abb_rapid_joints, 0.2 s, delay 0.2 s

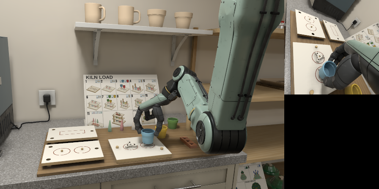R joints 71 5 107 32 -90 -53, 340 -389 91, 2 0 -100, 98 -21 2, 48, tips 19 22 148, 31 90 150, 8 89 150, -14 52 67. Torso joints 825. Base. Camera 176 490 426, 21 -96 -20, -97 -22 4
MoveAbsJ [71.1,5.2,106.5,32.0,-90.2,-52.7], vmax, fine, tool0;
g_MoveTo 48.2;
Set_thumb [19.0,22.3,148.5];
Set_index [30.7,89.8,149.8];
Set_middle [7.6,89.4,149.9];
Set_ring [-13.6,52.1,67.3];
Set_torso [824.8];
Set_base [0.0,0.0,0.0];

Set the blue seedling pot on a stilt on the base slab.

g_MoveTo 58.8;
Set_thumb [19.3,15.3,148.7];
Set_index [30.9,96.4,150.0];
Set_middle [7.6,96.1,150.1];
Set_ring [-13.6,51.1,68.8];
